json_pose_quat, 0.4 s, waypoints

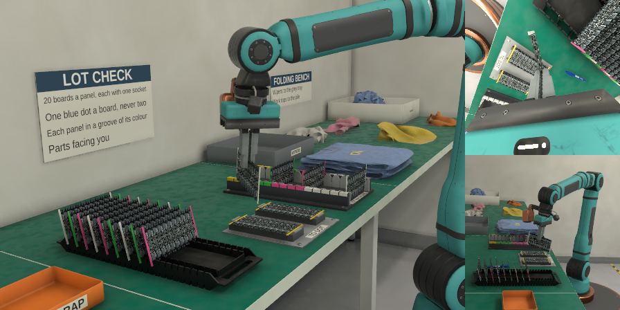R 276 439 177, 10 1 -99, 38 92 5, 4. Camera -524 1111 407, 77 -61 -20, -63 -78 -3
{"arm": {"position": [0.276, 0.439, 0.177], "rotation": [0.049, 0.194, 0.980, 0.015], "gripper": 0.004}}

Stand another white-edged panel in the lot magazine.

{"arm": {"position": [0.293, 0.336, 0.177], "rotation": [0.040, -0.097, 0.994, -0.004], "gripper": 0.000}}
